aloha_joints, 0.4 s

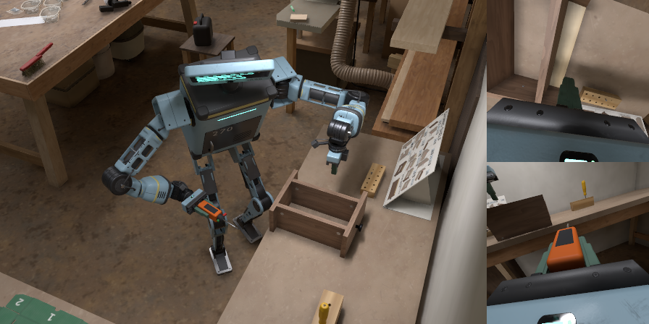R joints 67 62 -123 123 -90 -78 -53, 323 -210 789, 90 42 3, 43 -90 -2, 42. L joints 107 50 -67 105 87 -105 96, 503 269 972, 0 -1 -100, -68 73 -1, 0. Torso joints 398. Base. Camera 1645 -558 2312, -69 27 -68, 40 91 -5
[1.869, 0.873, -1.175, 1.834, 1.521, -1.840, 1.676, 0.00, 1.164, 1.078, -2.154, 2.155, -1.571, -1.361, -0.932, 0.38, 0.398, 0.000, 0.000, 0.000]

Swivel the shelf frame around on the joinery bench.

[1.869, 0.874, -1.174, 1.836, 1.521, -1.840, 1.677, 0.00, 1.163, 1.078, -2.155, 2.155, -1.575, -1.364, -0.932, 0.29, 0.398, 0.029, -0.005, -0.056]
